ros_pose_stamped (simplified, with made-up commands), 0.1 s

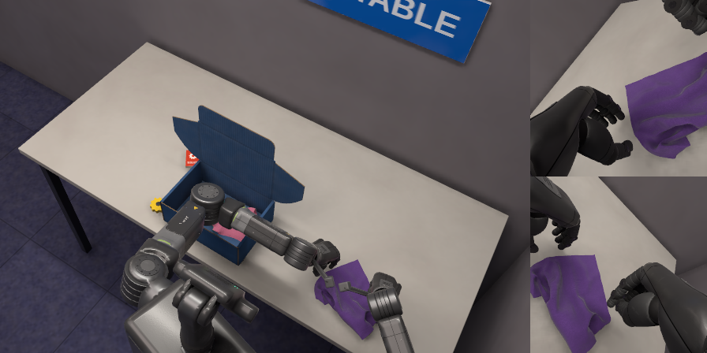R 500 -140 932, 0 0 -100, 91 41 0, 0, tips 15 56 118, 24 48 124, 3 50 125, -13 51 122, -28 53 109. L 492 28 874, 1 0 -100, -100 10 -1, 34, tips 15 -22 125, 21 -71 126, 4 -73 125, -13 -73 122, -28 -77 110. Base. Camera -168 -320 2297, 43 40 -81, 72 -69 4
right_pose: {position: {x: 0.5003, y: -0.1398, z: 0.9321}, orientation: {x: -0.545, y: -0.838, z: 0.002, w: 0.001}}
right_gripper: {position: 0.0000}
right_thumb: {thumb_x: 0.0146, thumb_y: 0.0560, thumb_z: 0.1177}
right_index: {index_x: 0.0240, index_y: 0.0483, index_z: 0.1235}
right_middle: {middle_x: 0.0034, middle_y: 0.0502, middle_z: 0.1247}
right_ring: {ring_x: -0.0126, ring_y: 0.0506, ring_z: 0.1218}
right_little: {little_x: -0.0279, little_y: 0.0525, little_z: 0.1094}
left_pose: {position: {x: 0.4916, y: 0.0276, z: 0.8741}, orientation: {x: -0.671, y: 0.741, z: -0.003, w: 0.005}}
left_gripper: {position: 0.0344}
left_thumb: {thumb_x: 0.0150, thumb_y: -0.0225, thumb_z: 0.1247}
left_index: {index_x: 0.0212, index_y: -0.0709, index_z: 0.1258}
left_middle: {middle_x: 0.0041, middle_y: -0.0727, middle_z: 0.1253}
left_ring: {ring_x: -0.0127, ring_y: -0.0732, ring_z: 0.1217}
left_little: {little_x: -0.0276, little_y: -0.0773, little_z: 0.1095}
base: {forward: 0.0000, left: 0.0000, turn_left: 0.000}

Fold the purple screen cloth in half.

right_pose: {position: {x: 0.5003, y: -0.1398, z: 0.9323}, orientation: {x: -0.545, y: -0.838, z: 0.002, w: 0.001}}
right_thumb: {thumb_x: 0.0105, thumb_y: 0.0420, thumb_z: 0.1217}
right_index: {index_x: 0.0260, index_y: 0.0523, index_z: 0.1255}
right_middle: {middle_x: 0.0035, middle_y: 0.0517, middle_z: 0.1252}
right_ring: {ring_x: -0.0126, ring_y: 0.0507, ring_z: 0.1218}
right_little: {little_x: -0.0271, little_y: 0.0520, little_z: 0.1093}
left_pose: {position: {x: 0.4988, y: 0.0220, z: 0.8640}, orientation: {x: -0.665, y: 0.747, z: -0.008, w: 0.006}}
left_gripper: {position: 0.0254}
left_thumb: {thumb_x: 0.0150, thumb_y: -0.0265, thumb_z: 0.1247}
left_index: {index_x: 0.0212, index_y: -0.0639, index_z: 0.1258}
left_middle: {middle_x: 0.0041, middle_y: -0.0677, middle_z: 0.1253}
left_ring: {ring_x: -0.0127, ring_y: -0.0682, ring_z: 0.1217}
left_little: {little_x: -0.0276, little_y: -0.0733, little_z: 0.1095}
base: {forward: 0.0001, left: 0.0000, turn_left: 0.000}
